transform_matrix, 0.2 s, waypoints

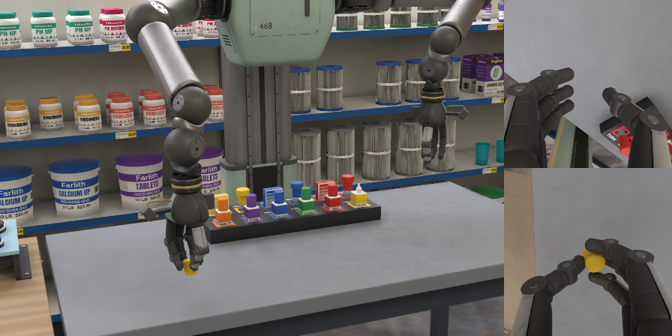R 611 -404 74, 2 0 -100, -96 -28 -2, 18, tips 0 -11 143, 23 6 143, 0 25 148, -23 6 143. L 278 354 140, 1 0 -100, 71 -71 1, 36, tips 0 28 145, 23 -26 147, 0 -26 147, -23 -25 147. Base. Camera 1908 -711 608, -92 31 -25, 33 94 -3
right matrix: 0.281 -0.960 0.017 0.611 -0.960 -0.281 0.001 -0.404 0.004 -0.017 -1.000 0.074; gripper: 0.018; thumb: 0.000 -0.011 0.143; index: 0.023 0.006 0.143; middle: 0.000 0.025 0.148; ring: -0.023 0.006 0.143
left matrix: 0.706 0.708 0.008 0.278 0.708 -0.706 -0.001 0.354 0.004 0.006 -1.000 0.140; gripper: 0.036; thumb: 0.000 0.028 0.145; index: 0.023 -0.026 0.147; middle: 0.000 -0.026 0.147; ring: -0.023 -0.025 0.147
base: 0.000 0.000 0.000

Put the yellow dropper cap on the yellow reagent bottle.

right matrix: 0.298 -0.954 0.011 0.605 -0.955 -0.298 0.002 -0.394 0.002 -0.011 -1.000 0.127; gripper: 0.003; thumb: 0.000 -0.012 0.143; index: 0.023 0.012 0.145; middle: 0.000 0.010 0.143; ring: -0.023 0.012 0.145
left matrix: 0.706 0.709 0.008 0.278 0.709 -0.706 -0.002 0.353 0.004 0.007 -1.000 0.140; index: 0.023 -0.025 0.146; middle: 0.000 -0.026 0.146; ring: -0.023 -0.025 0.146
